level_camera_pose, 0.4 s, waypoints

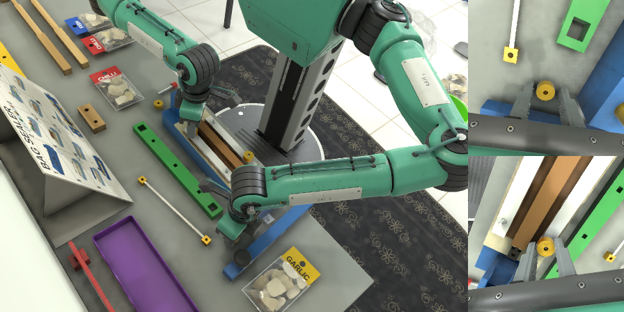R -3 761 637, 0 100 0, -17 0 -99, 25. L 113 834 388, 0 100 1, 62 -1 78, 36. Base. Camera 854, 11 80 59, 99 -13 0
R499690409500600500483500401025 L528708347500600501562499578036 B500500500

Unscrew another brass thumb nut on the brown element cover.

R499690409500600500569500427000 L528705347500600501564499577036
